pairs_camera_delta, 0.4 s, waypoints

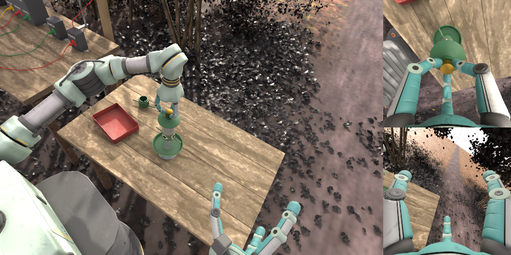R 124 164 428, 48 -62 62, 86 46 -21, 142, tips 0 -82 147, 71 41 147, -71 41 147. L -86 -61 844, -11 60 79, 49 -66 57, 22, tips 0 19 147, 17 -9 147, -16 -9 147. Base. Camera 1661, 11 -60 -79

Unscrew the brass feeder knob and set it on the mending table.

R: position x=-1 y=+0 z=-1 rotation rx=+0.0 ry=+0.1 rz=+0.0 | L: position x=-1 y=-2 z=-2 rotation rx=+6.3 ry=-34.2 rz=-45.1 grip=-15 thumb thumb_x=+1 thumb_y=-14 thumb_z=-6 index index_x=-17 index_y=+8 index_z=-9 middle middle_x=+15 middle_y=+8 middle_z=-9
